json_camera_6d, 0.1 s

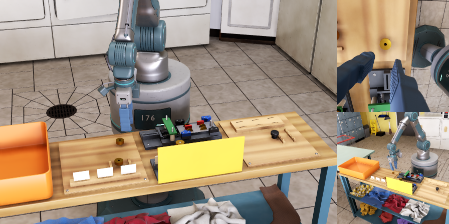R -134 30 1684, 2 83 56, 4 -56 83, 34. Base. Camera 1725, 0 -87 -48
{"arm": {"position": [-0.134, 0.030, 1.684], "rotation": [-0.999, -0.010, 0.047, 0.044, -0.562, 0.826], "gripper": 0.034}, "base": [0.000, 0.000, 0.000]}

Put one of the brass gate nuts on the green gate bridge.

{"arm": {"position": [-0.159, 0.046, 1.686], "rotation": [-0.996, 0.046, -0.078, -0.091, -0.544, 0.834], "gripper": 0.034}, "base": [0.000, 0.000, 0.000]}
